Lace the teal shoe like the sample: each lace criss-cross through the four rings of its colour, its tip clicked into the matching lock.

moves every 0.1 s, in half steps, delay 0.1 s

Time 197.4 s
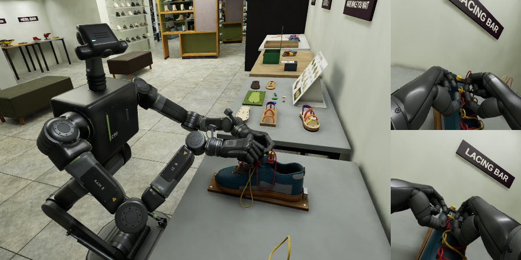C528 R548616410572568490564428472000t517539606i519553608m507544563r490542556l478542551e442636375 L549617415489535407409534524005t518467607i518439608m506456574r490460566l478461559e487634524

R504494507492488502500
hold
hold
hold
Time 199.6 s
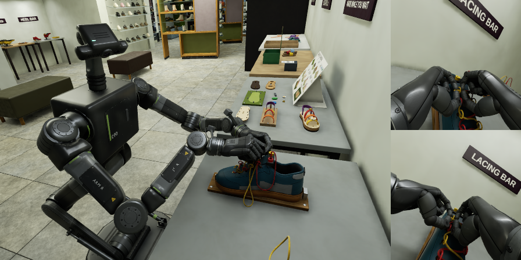C528 R548616411572569491566428478000t517539606i519553608m507544563r490542556l478542551e443635374 L549616414489535407409534524000t517463606i520448608m506456566r490460559l479460553e486634524

Lm500500497l500499498
Lm500499498
Lr500499499l500499499
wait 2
Rt501505498i501495497 Lm500499499r499498499
Rt501501499i500500499m500499503r500500503l500500502
Rt500495501i499506500m500499507r500498508l501497505
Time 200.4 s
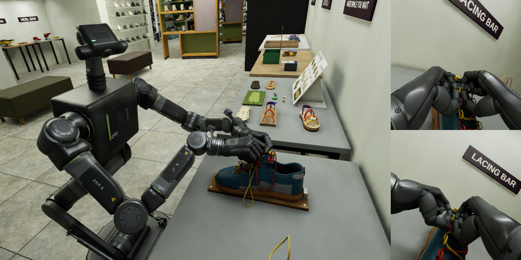C528 R548616411572569491566428478000t517539606i519553608m507544563r490542556l478542551e443635374 L549616414489535407409534524000t517463606i519448608m506455563r490458556l478458551e487634524

Rt500493501i499508500r500499506l501497507
Rt500493501i499508501r500499503 L497498499
Ri499504500m500500502r500500502l500500504
Rt500498500i500501500m500500502r500500502 Lt501496498i501506496
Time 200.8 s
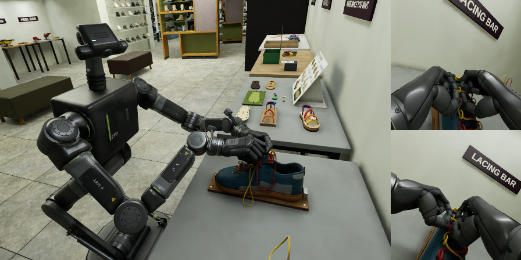C528 R548616411572569491566428478004t517533606i518561608m507543570r490541563l479539558e443635374 L549616414489535407409534524000t518463606i519448608m506455562r490457556l478458551e487634524

Rm500500502 Lt501498500i501504498
R493492499m500500502r500500502 L499496507501500497500t501498499m500501501r500500501
R485480502m500500502e504492491 L503496519m500501502l501500501
R477468499503498501500m500500502 L509492536503500496500
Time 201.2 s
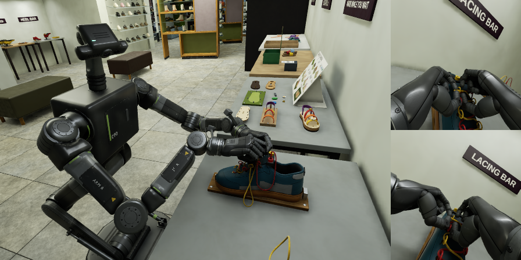C528 R548616411572569491566428478005t517532606i518561608m507543572r490541565l478539559e443635373 L549616415489535407409534524000t518464606i520448608m506455563r490457556l478458551e487633525

R474466494508494502500t500501500m500500502 L514486550506502494500
R474472482517490502500 L514478563512502489500
R475478468527484503500 L516468574521504484500
R475484459537478505500 L512456580527506478500
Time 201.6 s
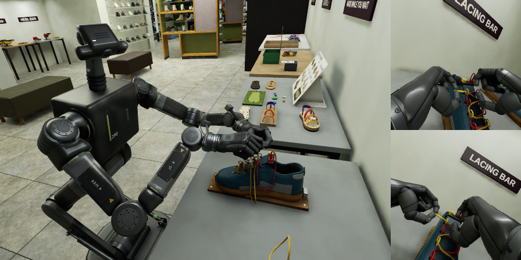C528 R543610410571570500568431476004t517533606i518561608m507543574r490541566l478539560e441634368 L552614426490541409411537527000t518464606i520449608m506456564r490457557l479458552e488628535

R474486453542474506500 L505440579531508474500t500496499m500500501r500500501l500501501
R475488450545472507500 L496430575536508471500i500503498e515428560
R474490448545472507500 L489418570539508467500e516420553
R476490449548472508500 L487412567542508465500t501496498i500504497
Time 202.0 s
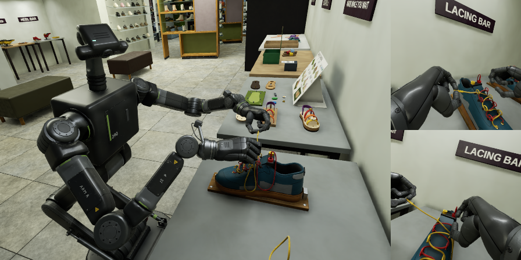C528 R538608401564568535576443470004t517533606i518561608m507543574r490541566l478539560e432632356 L553602443497564423422546542000t517464606i519449608m506456565r490458558l478459553e491614547

R476492449548472508500 L484408566544510464500t501495498i501505497m500500499r500500499l500499499
R481496453548474508500 L483410564544510464500t501494497m500500498r500500498
R488502458546476509500 L482410563542510465500i501506496l500499498
R500508466548482512500 L484416562539508467500m500499499r500499499
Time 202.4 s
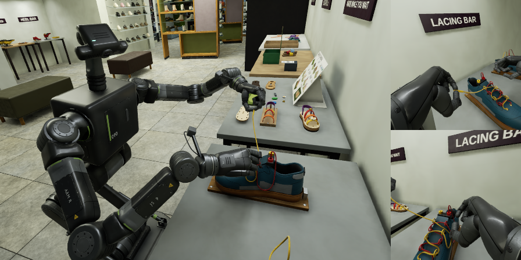C528 R535607394554557562584456468004t517533606i518561608m507543574r490541566l478539560e423628346 L551587455509581442435549558000t517463606i519449608m506456564r490458557l478458552e493600553

R515516473548486517500 L486422562533506473500t501497499i501503498
R525526484547488520500 L489434559524506482500m500500501l501500501
R534532488548490521500 L492442557513504491500r500501501l501501501
R535534490548492521500 L496458543506502494500
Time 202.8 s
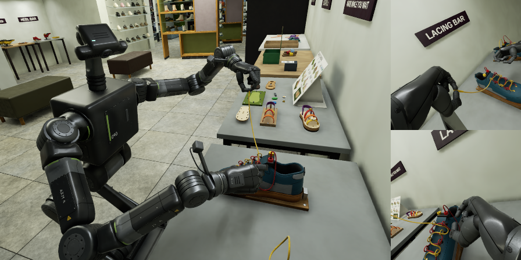C528 R538610389542539582591476465004t517533606i518561608m507543574r490541566l478539560e424628347 L549573468521589459445546570000t517463606i520448608m506455564r490457556l478458551e493590555

R536536491549492523500 L497474524
R528530493540494519500
R516516496522496511500
hold
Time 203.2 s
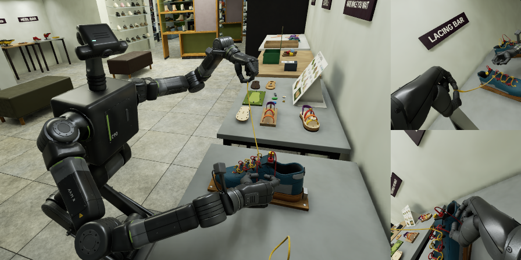C528 R544616388533518592594499466004t517533606i518561608m507543574r490541566l478539560e430631353 L549569472522589460446545571000t517463606i520448608m506455564r490458557l478459552e492589556

hold
R496496502
hold
hold
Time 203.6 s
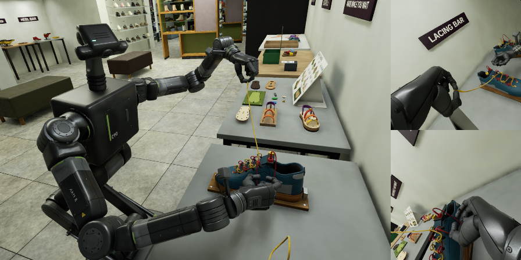C528 R544616388533518593594500467004t517533606i518561608m507543574r490541566l478539560e430630353 L549569472522589460446546571000t517463606i520448608m506455564r490458557l478459552e492589556

R497498499 L502542487516502487500
L507584476531506474500
L509614467542508465500i500504498m500500501l500500501
L510612469544508464500r500500501e500524496
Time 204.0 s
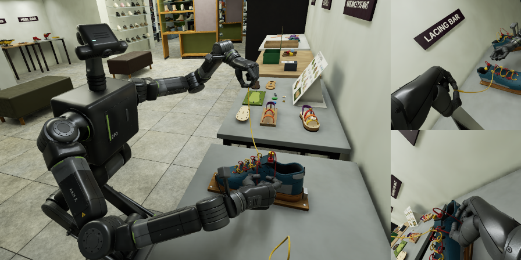C528 R544616388533518593594500467004t517533606i518561608m507543574r490541566l478539560e430630353 L551580470531591471453541578000t517463606i520448608m506455564r490458557l478459552e492593556

L509614470546508463500i500503498e501524493
L509614470546510463500
L508614468543510462500
L509616470543508462500
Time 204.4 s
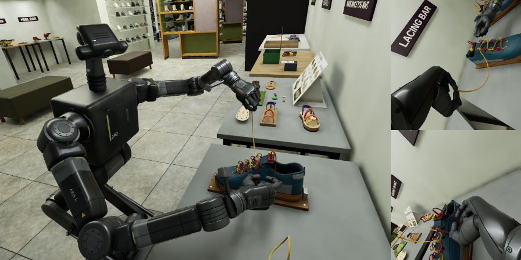C528 R544616388533518593594500467004t517533606i518561608m507543574r490541566l478539560e430630353 L554602465552586495466525591000t517463606i519448608m506455565r490458558l478459553e492598554

L507616471542508465500
L501614472541508466500
L484606475531506474500
L461600476522504481500
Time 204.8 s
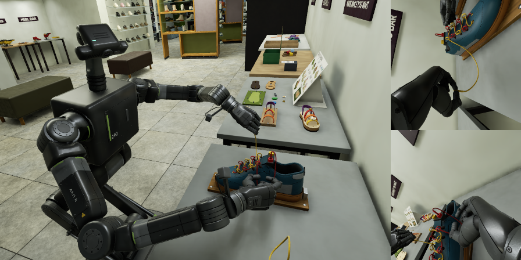C528 R544616388533518593594500467004t517533606i518561608m507543574r490541566l478539560e430630353 L556625460570570514475506597000t517463606i519448608m506455565r490458558l478459553e493608549

L438584479510502490500
L426572482
L427552483502500499500e485534494
L437538485i501504498
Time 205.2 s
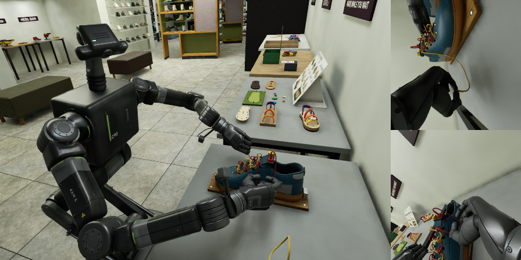C528 R544616388533518593594500467004t517533606i518561608m507543574r490541566l478539560e430630353 L544641456575564517477501597000t517463606i519448608m506455565r490458558l478459553e489617547

L449522487
L457516489500500500500r500500499
L472506495
hold
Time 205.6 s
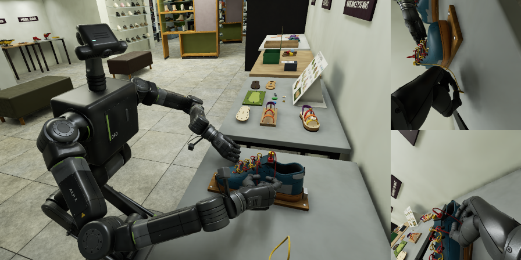C528 R544616388533518593594500467004t517533606i518561608m507543574r490541566l478539560e430630353 L535646453575564518477500597000t517463606i520448608m506455565r490458558l478459553e488620546

hold
hold
hold
hold
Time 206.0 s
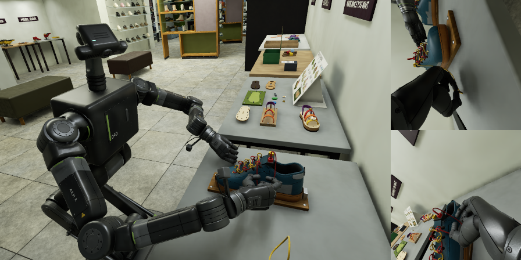C528 R544616388533518593594500467004t517533606i518561608m507543574r490541566l478539560e430630353 L534646453575564518477500597000t517463606i520448608m506455565r490458558l478459553e488620546

hold
L501500502
hold
hold
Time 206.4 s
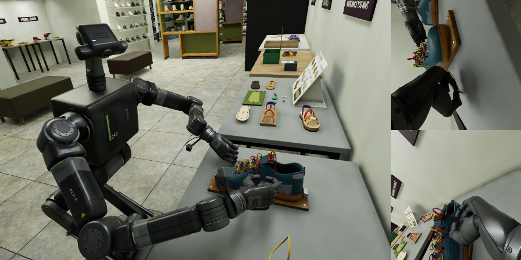C528 R544616388533518593594500467004t517533606i518561608m507543574r490541566l478539560e430630353 L535646453575564518477500597000t517463606i520448608m506455565r490458558l478459553e488620546

L498498501
hold
Lt501498499i500503499
L498498501499500503500t500499500i500501500
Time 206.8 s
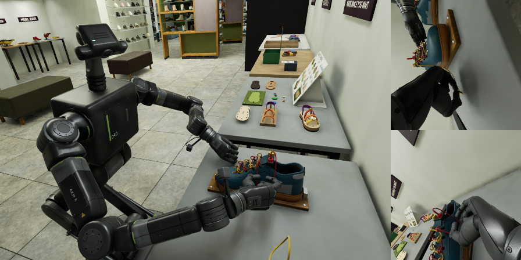C528 R544616388533518593594500467004t517533606i518561608m507543574r490541566l478539560e430630353 L534646454574564518477500597000t517464606i519448608m506455565r490458558l478459553e488620546

L499498503498500508500t500501500i500499500
L504500503493500524500t500501500
L506500503491500542500t500502500i500498500
L509500504487500555500t500503500i500498499
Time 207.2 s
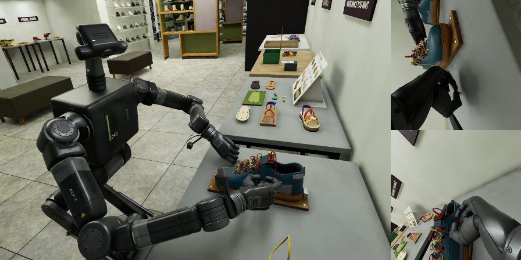C528 R544616388533518593594500467004t517533606i518561608m507543574r490541566l478539560e430630353 L535647454564575516477500597000t517465606i519447608m506455565r490458558l478459553e489618547

L509500504485500561500t500506501i499493499m500500501r500500501l500500501
L511502503485500563500t500505500i499492500m500501505r500500503
L511504503483500564500t500502500m500500506r500501504l500500502
L511504503483500564500t500498499i499497500m500500506r500500504l501502503
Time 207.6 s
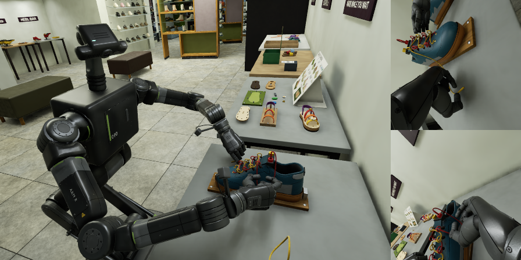C528 R544616388533518593594500467004t517533606i518561608m507543574r490541566l478539560e430630353 L536649454528596507477499597008t517470606i518439608m506456569r490458560l478459554e491613547

L509504504485500559500t500498500m500500504r500500503l501502504
L504502503490502540500m500501503r500500502l501501504
Lm500500502r500500502l500501502
L497498499497500504500m500500501r500500502l500500502
